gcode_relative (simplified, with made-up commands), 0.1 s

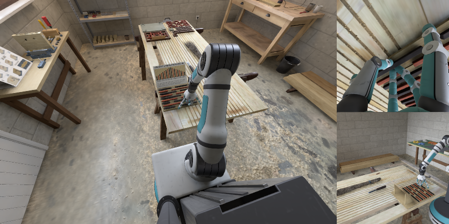R 551 -157 777, 0 1 -100, 100 0 0, 11, tips 0 -13 146, 96 -31 142, 7 12 146, -8 12 145, -97 -32 142. Base. Head -15 56. Camera 11 167 1538, 54 -14 -83, -26 -97 0

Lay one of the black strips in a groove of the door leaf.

G91 G1 X-0.3 Y-0.7 Z7.0 A0.0 B0.0 C0.0 S0.0
M100 (index) -2.2 1.2 1.8
